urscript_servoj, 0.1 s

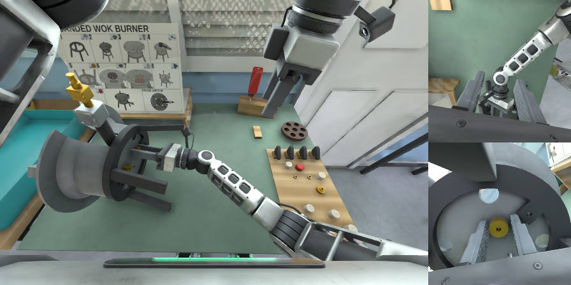R joints 17 -5 -48 77 115 -38 -66, 366 232 137, 9 98 19, 83 4 -56, 32. L joints 114 -10 -87 76 111 -101 -15, 350 -108 325, 3 13 -99, -98 22 0, 44. Torso joints 419. Base. Head 0 52. Camera 115 0 497, 62 0 -79, 0 -100 0
servoj([0.3012, -0.0848, -0.8340, 1.3439, 2.0029, -0.6631, -1.1512]) # right
rq_move(180) # right
servoj([1.9928, -0.1754, -1.5223, 1.3297, 1.9452, -1.7693, -0.2666]) # left
rq_move(153) # left
set_torso([0.419])
set_base([0.000, 0.000, 0.0000])
set_head([0.0004, 0.9082])

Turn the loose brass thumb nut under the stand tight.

servoj([0.2971, -0.0877, -0.8287, 1.3440, 1.9955, -0.6656, -1.6404]) # right
set_base([0.000, 0.000, 0.0001])
set_head([0.0024, 0.9063])
